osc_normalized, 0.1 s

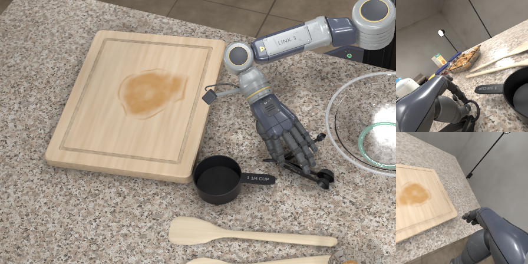R 592 2 256, 0 0 -100, 100 0 0, 96, tips 15 -12 123, 21 106 124, 4 106 125, -13 107 122, -28 104 102. L 560 560 51, -4 40 -92, 15 -90 -40, 44, tips 21 -40 124, 20 -57 126, 4 -139 114, -16 -134 108, -36 -120 89. Camera 905 1315 1264, -14 -59 -80, -93 36 -11

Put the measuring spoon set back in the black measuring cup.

[0.000, 0.000, 0.000, 0.000, 0.000, 0.000, -1.00, 0.000, 0.000, 0.000, 0.000, 0.000, 0.000, 0.000, 0.000, 0.000, 0.000, 0.000, 0.000, 0.000, 0.000, 0.000, -0.001, -0.005, 0.004, 0.022, -0.016, 0.000, 0.40, 0.000, 0.000, 0.000, 0.000, 0.000, 0.000, 0.000, 0.000, 0.000, 0.000, 0.000, 0.000, 0.000, 0.000, 0.000]
